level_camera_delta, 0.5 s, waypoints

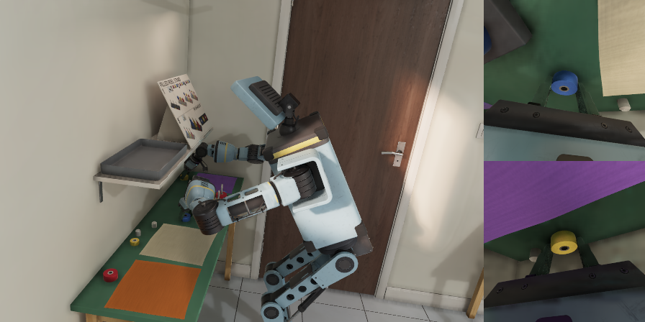R -276 782 1916, -48 87 13, -27 0 -96, 46. L -194 785 1430, -30 91 29, -68 1 -73, 45. Base. Camera 804, 3 33 95, 100 -9 0

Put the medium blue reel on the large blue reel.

R500500500500500499495 L511468499501499500495 B500500500
